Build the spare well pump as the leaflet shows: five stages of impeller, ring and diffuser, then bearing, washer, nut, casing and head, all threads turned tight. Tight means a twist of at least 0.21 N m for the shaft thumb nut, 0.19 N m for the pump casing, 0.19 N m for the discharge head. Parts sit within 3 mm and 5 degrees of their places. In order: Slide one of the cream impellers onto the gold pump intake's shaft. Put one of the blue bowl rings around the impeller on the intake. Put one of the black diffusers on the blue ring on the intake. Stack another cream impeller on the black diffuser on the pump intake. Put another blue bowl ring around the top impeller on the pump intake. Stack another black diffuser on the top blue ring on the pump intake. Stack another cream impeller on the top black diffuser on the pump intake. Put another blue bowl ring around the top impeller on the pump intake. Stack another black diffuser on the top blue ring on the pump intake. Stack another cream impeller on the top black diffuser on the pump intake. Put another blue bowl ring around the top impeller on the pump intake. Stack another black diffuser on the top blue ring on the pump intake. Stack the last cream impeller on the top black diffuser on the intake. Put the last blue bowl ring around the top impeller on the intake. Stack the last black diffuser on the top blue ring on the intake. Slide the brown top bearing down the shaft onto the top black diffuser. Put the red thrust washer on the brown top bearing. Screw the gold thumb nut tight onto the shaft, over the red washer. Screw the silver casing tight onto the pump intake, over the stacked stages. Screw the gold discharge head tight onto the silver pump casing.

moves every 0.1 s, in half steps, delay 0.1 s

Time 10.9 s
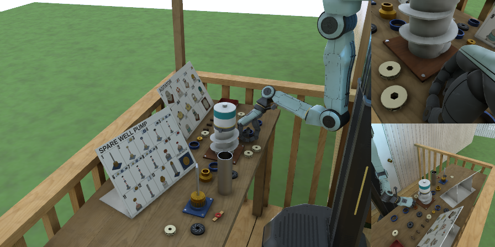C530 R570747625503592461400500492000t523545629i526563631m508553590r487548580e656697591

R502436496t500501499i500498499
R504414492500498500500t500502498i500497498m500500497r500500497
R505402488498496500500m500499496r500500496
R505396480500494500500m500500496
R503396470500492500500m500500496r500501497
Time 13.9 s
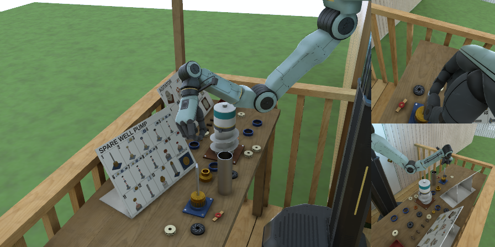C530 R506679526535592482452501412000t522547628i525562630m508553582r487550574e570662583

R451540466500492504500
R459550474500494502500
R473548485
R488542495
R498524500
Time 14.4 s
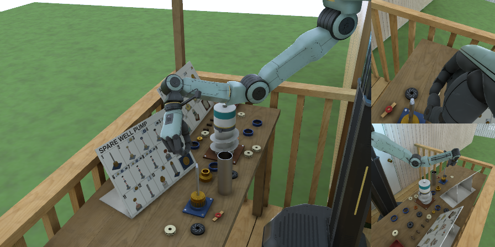C530 R495689519537592484458501409000t522547628i525562630m508553582r487550574e564653580

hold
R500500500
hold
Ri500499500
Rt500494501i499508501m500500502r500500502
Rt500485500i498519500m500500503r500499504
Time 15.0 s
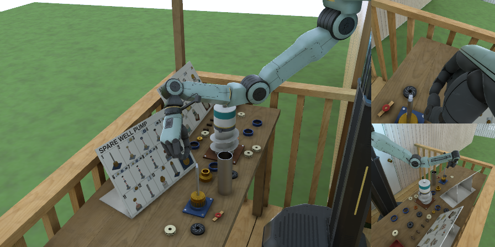C530 R495692519535592484458501409000t522547628i525562630m508553582r487550574e565654580

Rt500478501i497523500r500499506
Rt500485500i498518499m500500503
Rt500490501m500500505
Rt500497500
hold
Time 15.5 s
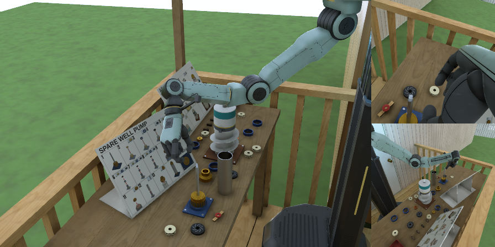C530 R495692519535592484458501409026t522525629i522588630m508552588r487548580e565654580

hold
hold
R500482500
R502462502
R510436506500502500500
R521420513500504500500
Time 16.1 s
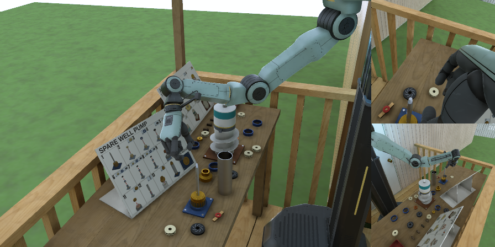C530 R495688519535592484458500409028t522524629i522589630m508552590r487549580e565654580

R535428522500506500500
R549448530500508500500
R558468537500510498500
R566490541500512498500
R574512545500514498500
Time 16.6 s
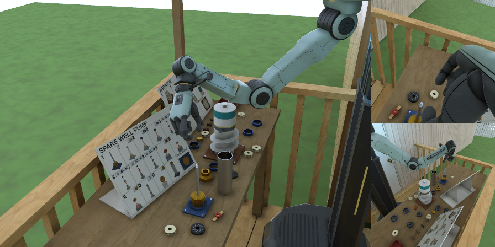C530 R505672525533593481451500413028t522524629i522589630m508552590r487549580e570662583

R580528549500514496500
R582536554500514496500
R582540554500512498500
R582542554500512498500
R580540555500514498500
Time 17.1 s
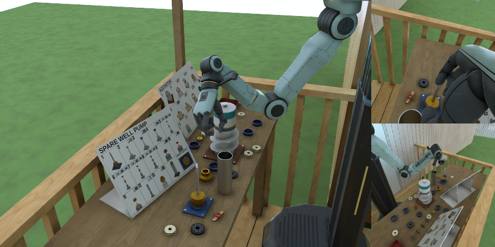C530 R527678538530593476440499420028t522524629i522589630m508552590r487549580e590681591

R580540557500514498500
R580540557500512498500
R580540557500512498500
R580540559500512500500
R577540561500512500500
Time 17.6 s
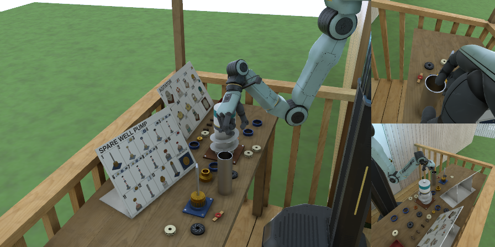C530 R548689553526592472429498429028t522524629i522589630m508552590r487549580e617694600

R573540563500512500500
R571540567500512498500
R565542573500512498500
R555546578500512500500
R545548582502512498500
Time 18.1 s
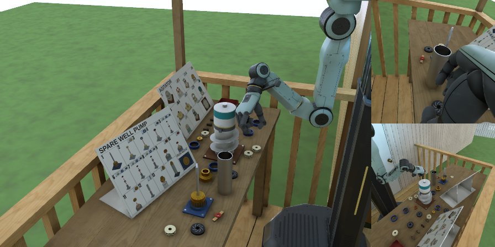C530 R568699571521592468421496438028t522524629i522589630m508552590r487549580e646698602

R534548586502514498500
R522548589502514498500
R514548591502512496500
R506552592504512494500
R502556590504512496500
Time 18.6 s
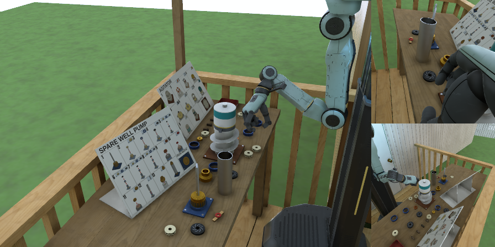C530 R576712594517592464414497449028t522524629i522589630m508552590r487549580e657698595

R501562580504512496500
R501564566504510496500
R500556542
R499542520
R500524508
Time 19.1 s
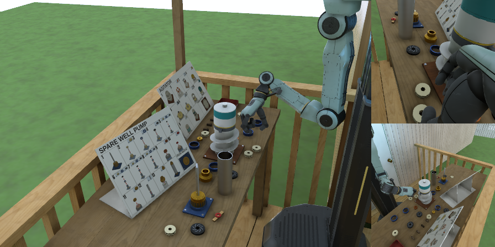C530 R576727613516592464410499457028t522524629i522589630m508552590r487549580e654698595

R500508502502502500500
hold
hold
R500494498498502500500
R502494492494504498500
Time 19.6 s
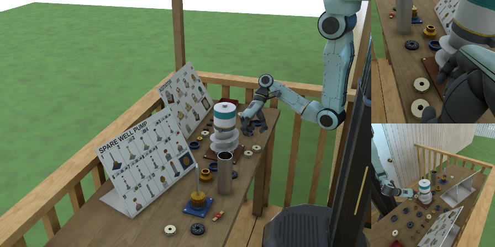C530 R576730614516592464409500458028t522524629i522589630m508552590r487549580e654698595

R505518484490510496500
R505544478486514493500
R505550484490510496500
R502540494496504500500
R500522500
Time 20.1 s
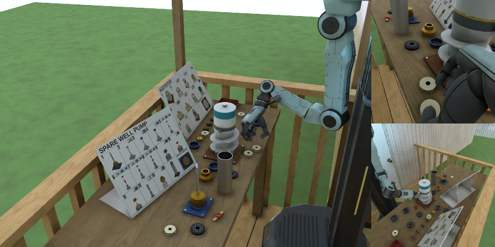C530 R577737610517588455406500465028t522524629i522589630m508552590r487549580e657697592

hold
hold
hold
R498508500
R498518500
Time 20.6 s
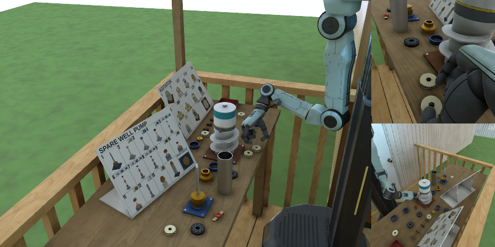C530 R577740610516588455406500466028t522524629i522589630m508552590r487549580e657697591

R500526500
R500528498
R500524500
R500516500
R500508500
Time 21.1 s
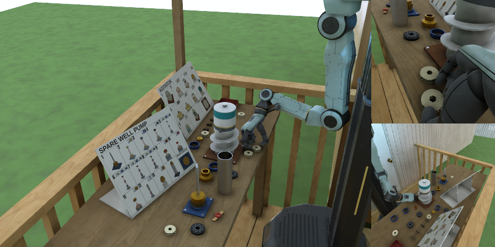C530 R577746610516588455406500466028t522524629i522589630m508552590r487549580e657697591

hold
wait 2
Rt500504499i500497500
Rt500506499i500495500
Rt500505500
Rt500503500i500496500
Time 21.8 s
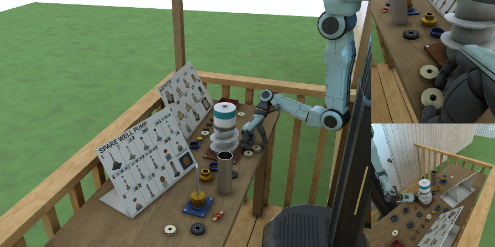C530 R577747610516588455406500466023t522527628i522586630m508552590r487549580e657697591

Ri500496500
Rt500502500i500496500
Rt500499500i500499500
Rt501502499i501497499m500500497r500500498
Rt501505498i501494498m500499496r500500496
Rt501506498
R500494500t500508498i501492498m500500496r500500496
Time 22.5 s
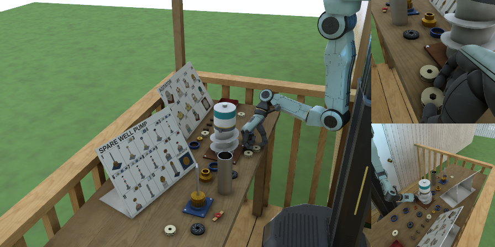C530 R577747610516588455406500466019t523529629i523582630m508552587r487549578e657697591

R500484500m500500496r500500497
R500462500i501492497m500500496r500500497
R500434498500498500500m500500496r500500497
R498412492
R499402482500496500500m500500496r500501497
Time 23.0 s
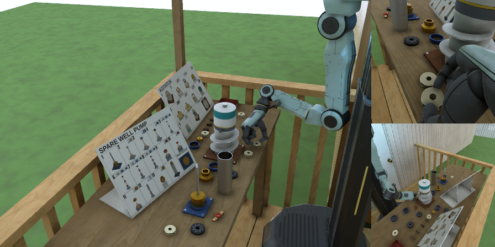C530 R577738610516588455406500465019t522529629i523582631m508552581r487549573e657697591

R497402466
R494406450498496498500t500508497m500501497r500501497
R493420434
R492440416498498500500m500502499r499501498
R488456407
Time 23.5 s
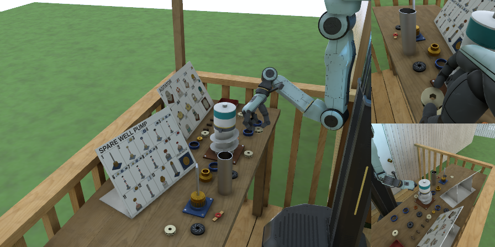C530 R576713599518588457407500463019t522529629i523582631m508553576r487550568e658697594

R482464409496500502500
R476470413
R466472416
R459472420
R449470420
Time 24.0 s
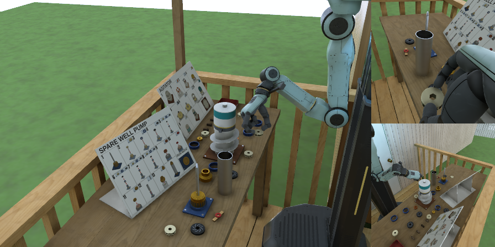C530 R570703575518588456407500462020t522529629i523582631m508554576r486551567e659697599

R439470417
R429470421
R423470427498500502500
R419472432
R417472436
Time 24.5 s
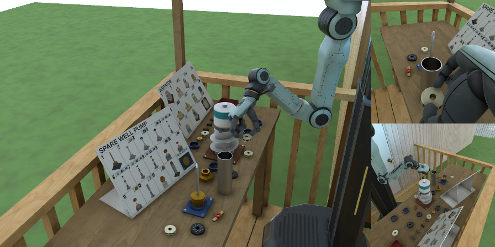C530 R553695554518588456407500462020t522529629i523582631m508554576r486551567e638698601

R412474440
R408474444
R404476448
R404478450
R404480452
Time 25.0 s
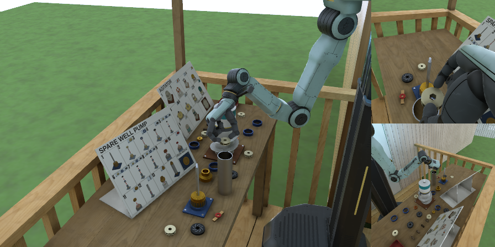C530 R527688536518588456408500462020t522529629i523582631m508554576r486551567e607690592

R404484454
R404498458500502500500
R412514460
R439528471500504502500
R471536487
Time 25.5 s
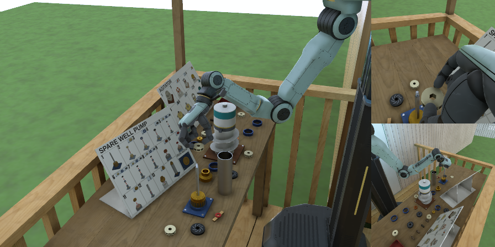C530 R504687526519588456408501462020t522529629i523582631m508554576r486551567e591681587

R490526498
hold
hold
hold
R504502490
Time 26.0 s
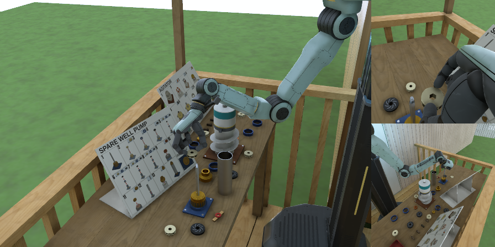C530 R500692524518588456407500463020t522529629i523582631m508554576r486551567e591681586

R509500480500502500500
R515500469
R518502461500502500500
R513508467
R509508476
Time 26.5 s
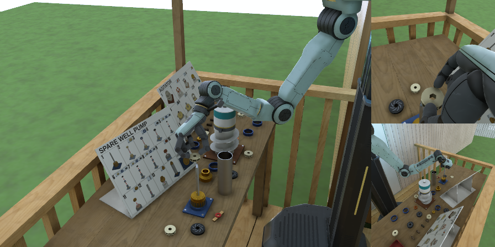C530 R503692518517588455406500465020t522529629i523582631m508554576r486551567e593681583

R504506490
hold
hold
R500498500
hold
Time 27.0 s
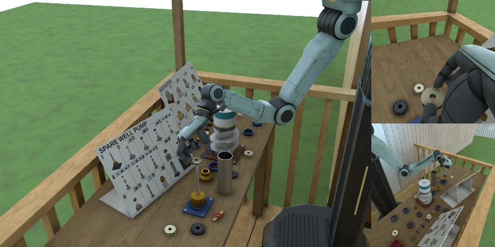C530 R504693515517588455406500465020t522529629i523582631m508554576r486551567e594682582

hold
R500502500498500500500
R502504502496498500500
R502508502494498500500
R500510500
R500510500
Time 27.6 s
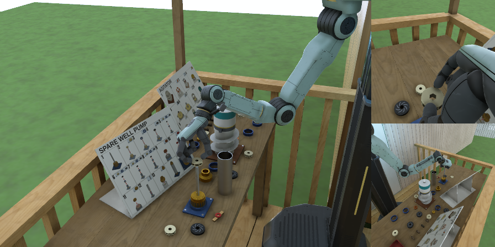C530 R504695515517586453407499464020t522529629i523582631m508554576r486551567e595683583

R500510500
R500512500
R500512500
R500510500
R500510500
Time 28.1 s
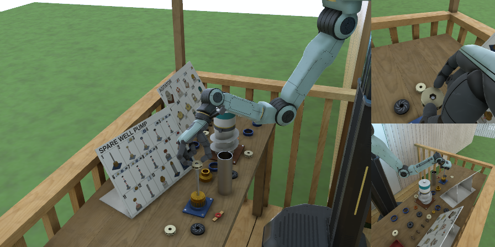C530 R504698515517586453407499464020t522529629i523582631m508554576r486551567e596683584

R500510500
R502510502
R500506502
R500502500
hold
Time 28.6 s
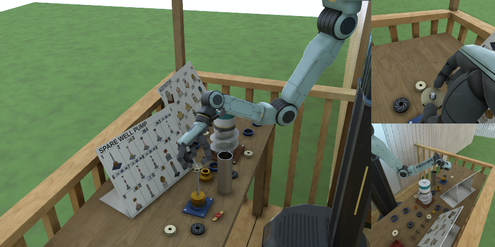C530 R504700515517586453407499464020t522529629i523582631m508554576r486551567e596684584

hold
R500500500
R500508500
R500520500
R500536500
R500556502
R500568502
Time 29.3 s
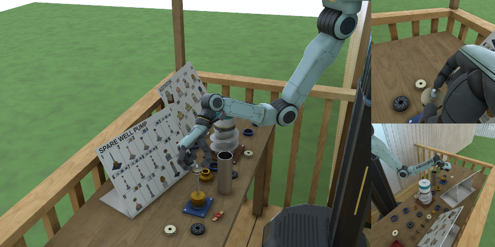C530 R504704515518586453407499464020t522529629i523582631m508554576r486551567e598684584

R500572500
R500570500
R500570502
R500562502
R500548500
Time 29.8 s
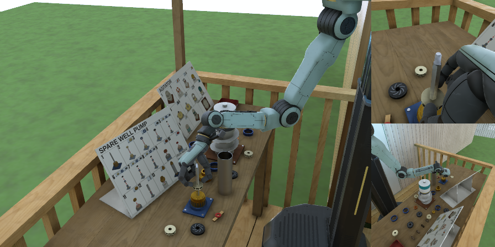C530 R504724515518586453407500464020t522529629i523582631m508554576r486551567e601686586

R500532500
R500520500
R500512500
hold
hold
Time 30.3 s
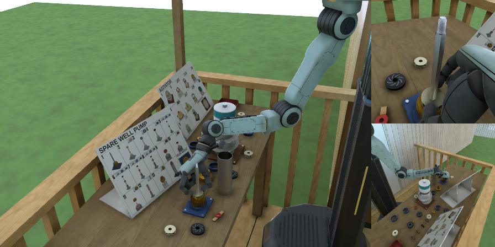C530 R504732515518586453407499464020t522529629i523582631m508554576r486551567e602687586

Rr500501500
Rt500505502i500496504
Rt502496513i498512516m500499504r500500502
Rt498475520i496532519m500498508r501498506
Rt496461514i497540510m500500509r500500508
R500500500t498470505i500526500m500500507r500499507
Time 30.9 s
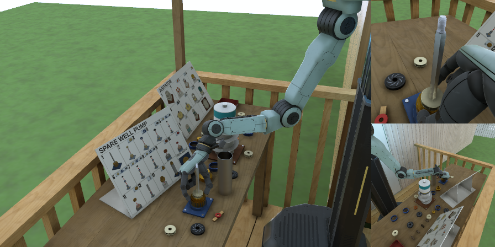C530 R504733515517586453407499464059t521506649i519614651m508553584r486550573e602687586

Rt499483499m500500506r500499506
Ri501503499r500498504
Rt499496499i500502500
hold
R500496500t500504501i500492502
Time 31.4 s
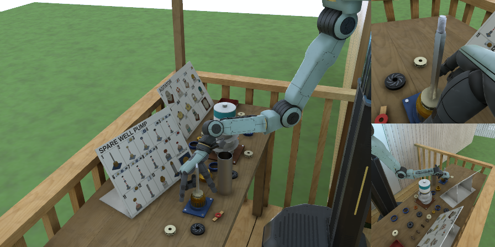C530 R504732515517586453407499464082t519488648i520625648m508553589r486548579e602687586

R500478500t500509501i500488502
R500454498t500511501i500487501
R500426498t500511500i500489500
R500406500t500510500i500490500
R500396500t500509500i500490500
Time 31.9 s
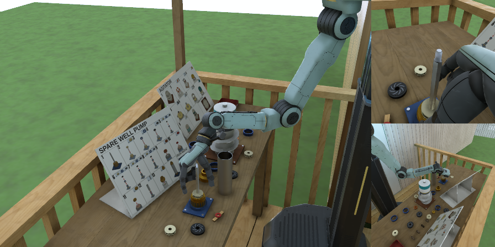C530 R504717515517586453407499464057t520503649i520606650m508553589r486548579e601686585

R498392500t500510500i500496500
R500390500t500508500i500496500
R508394504t500499500
R533414519502496498500t500502500i500492500m500500498r500500499
R558436537502494498500t500501500i500498500m499500500r500500501
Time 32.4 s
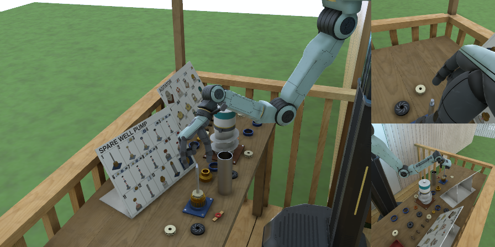C530 R506691516517587453407499464046t520511649i520599650m508553589r486548579e595683584

R578464553502496498500t500503500m500500501
R585486564502498496500m500500501
R587502566504500496500
R585510566504500496500
R583514568504500496500
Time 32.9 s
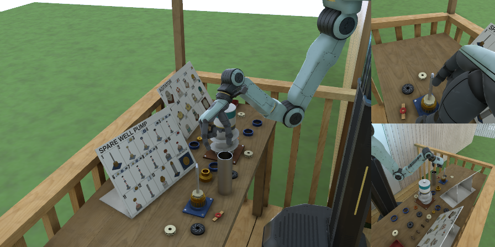C530 R529685533518588455407500464042t520514649i520597650m508553590r486548580e610691592

R581514572504502496500
R579514575
R577516577502500498500
R573518581504502498500
R569518583504502498500
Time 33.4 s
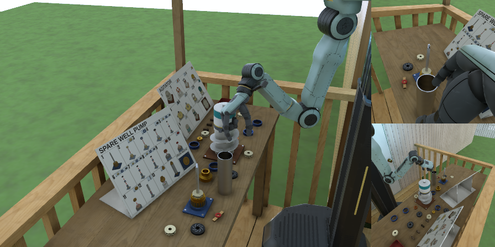C530 R549689552517588456406501466042t520514649i520597650m508553590r486548580e627697599

R564520587504504500500
R560520589
R552520588502504500500
R544522588504506500500
R536520586504506500500
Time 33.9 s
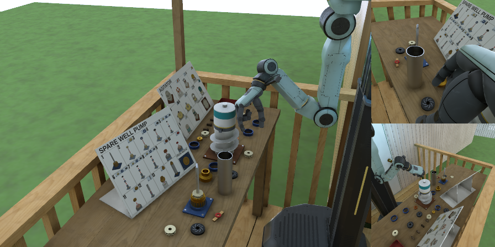C530 R564694576513589457404500471042t520514649i520597650m508553590r486548580e649698602

R530520585504506500500
R526520587504506500500
R522520589504508500500
R518522593504510500500
R512522599504512498500
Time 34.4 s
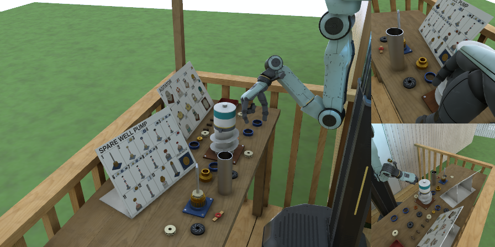C530 R572699600508590458402499479042t520514649i520597650m508553590r486548580e655698597

R508522604504512498500
R503526608504514498500
R501530606504514498500
R502540600504514498500
R500552594506512500500
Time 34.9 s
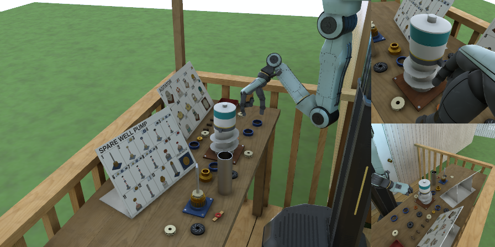C530 R573707630503591459400500493042t520514649i520597650m508553590r486548580e647698601

R498568584506512500500
R499584568504510498500
R500594546504506498500
R499592528504504500500
R499574512
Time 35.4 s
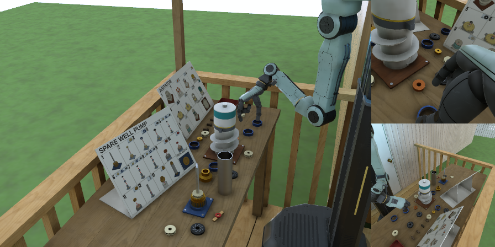C530 R573727646500592460400500500042t520514649i520597650m508553590r486548580e646698603

R500550504
R500524500
hold
hold
R500510502
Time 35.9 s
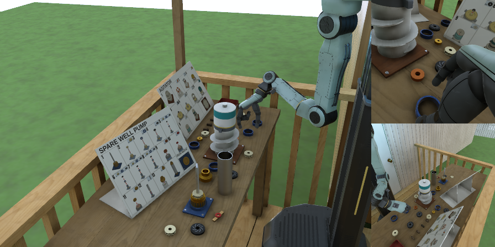C530 R572735647500592461400500500042t520514649i520597650m508553590r486548580e647698601

R502520502
R502528502
R500530502
R500524502
R500516500
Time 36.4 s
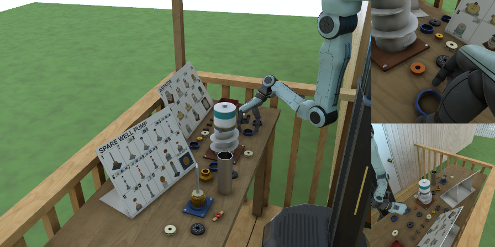C530 R573742647500592461400500500042t520514649i520597650m508553590r486548580e647698601

R500508500
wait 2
R500500500t500501500i500498500
Rt500504500i500495500
hold
Rt500504500i500495500
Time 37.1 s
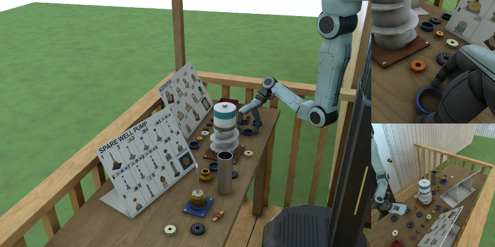C530 R573743647500592461400500500038t520516649i520594650m508553590r486548580e647698600

Rt500504500i500495500
Rt500504500i500495500
Rt500504500i500495500
Rt500502499i500497499
Rt500507499i500493499m500500498r500500498
Rt501512498i501489498m500500496r500500496
R500498500t501513498i501488498
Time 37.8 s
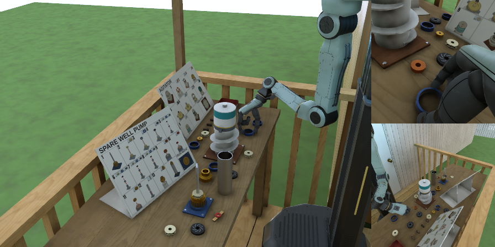C530 R573743647500592461400500500031t519520649i520588650m508553589r486548580e647698600

R500488500t501514498i502487498m500500496r500500496
R500472500i502486498m500500496r500500497
R500446498500498500500m500500496r500500497
R498420492m500500496r500501497
R499406480500494500500
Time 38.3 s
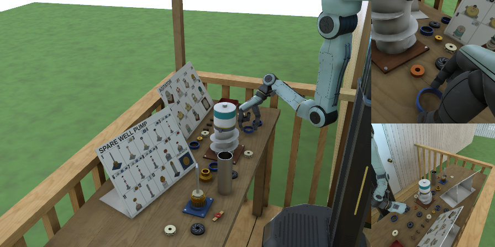C530 R573737647500592461400500500030t520521649i520588650m508553582r486548574e647698601

R501404466498490500500m500500496r500501497
R502410446498490500500
R503422428498488502500m500501497r500501497
R504440412498486502500
R504454404498484502500
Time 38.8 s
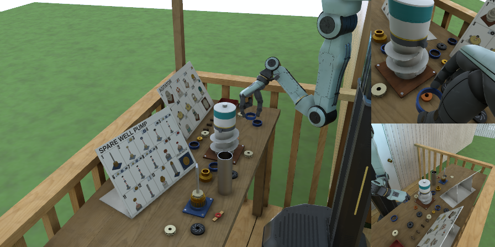C530 R573711633502593462400498491030t520521649i520588650m508553576r486550569e648698600

R504466398496482502500r500501499
R503474394496482502500
R499476394496484502500
R492476398496484504500
R486478405498484502500
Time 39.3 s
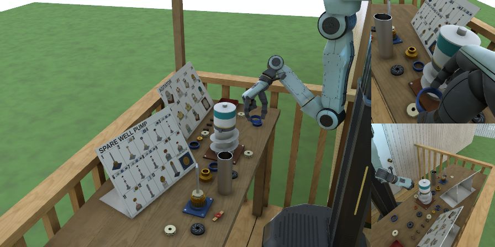C530 R574703608506593463403498477030t520521649i520588650m508554576r486551568e655698595

R482480411498484500500
R476480415498486502500
R470478417498486502500
R466476416498484500500
R458476414498484498500
